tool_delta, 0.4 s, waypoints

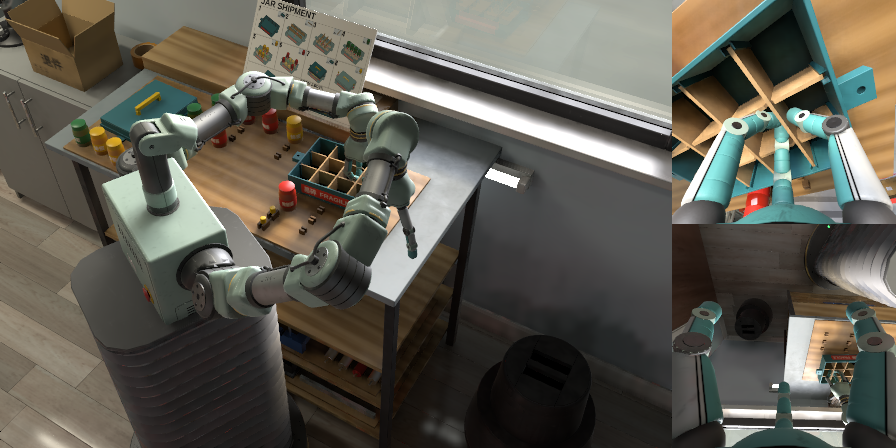R 82 1066 1025, 0 100 0, -53 0 85, 142, tips 0 -82 147, 71 41 147, -71 41 147. L 39 1402 1543, -1 100 0, 88 1 -47, 5, tips 0 12 147, 6 -7 144, -7 -7 145. Base. Camera 2340, -2 72 70, 100 2 0

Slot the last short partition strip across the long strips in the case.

R500500500500500500500 L500498478500500500519t500503500i515497503m488498502 B500500500
